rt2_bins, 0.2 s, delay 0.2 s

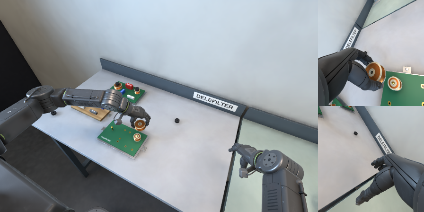R 525 -474 152, 0 0 -100, 86 50 0, 81, tips 13 -10 103, 18 89 104, 3 90 105, -11 90 102, -24 88 86. L 527 -47 114, 2 -1 -100, -68 73 -2, 46, tips 13 -7 105, 20 -66 105, 5 -66 105, -8 -35 47, -18 -35 43. Base. Camera 144 -328 731, 62 30 -72, 46 -89 2

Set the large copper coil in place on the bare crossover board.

0 128 128 128 128 128 128 0 128 128 128 128 128 128 128 128 128 128 128 128 128 128 128 120 160 119 127 129 143 155 128 128 128 128 128 128 128 128 128 128 128 128 128 128 128 128 128 128
